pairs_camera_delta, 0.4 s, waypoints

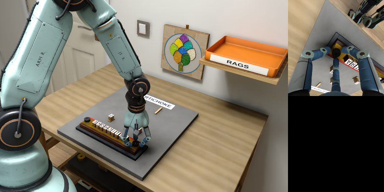R -31 170 980, -3 84 53, -88 -28 38, 33, tips 0 -25 146, 21 12 147, -21 12 147. Base. Camera 739, 4 -85 -53

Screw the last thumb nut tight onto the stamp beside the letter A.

position x=+0 y=+0 z=+2 rotation rx=+0.2 ry=-33.7 rz=-21.2 grip=-10 thumb thumb_x=+0 thumb_y=+5 thumb_z=+0 index index_x=-4 index_y=-3 index_z=+0 middle middle_x=+5 middle_y=-3 middle_z=+0 | base forward=+0 left=+0 turn_left=+0.0
